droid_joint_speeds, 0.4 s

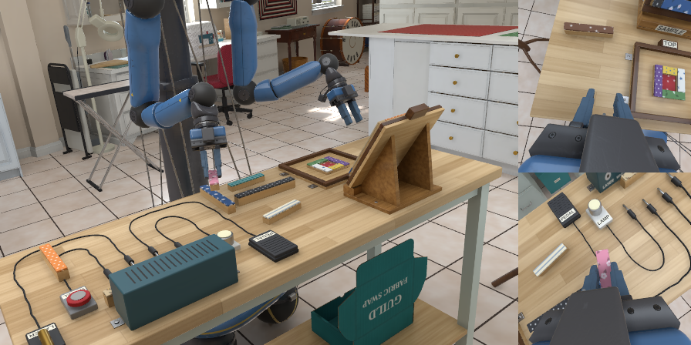R joints 2 -21 134 -20 -85 34, 386 -303 120, 43 -36 -83, -64 -77 0, 23. L joints 34 -11 124 25 -88 -44, 428 336 110, 55 -14 -82, -25 -97 0, 37. Torso joints 706. Camera 1307 -1098 585, -64 68 -36, 74 66 -8

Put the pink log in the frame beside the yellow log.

[-0.27, 0.09, -0.06, 0.22, 0.08, -0.39, 0.99, 0.00, 0.00, 0.00, 0.00, 0.00, 0.00, 0.61, 0.000]
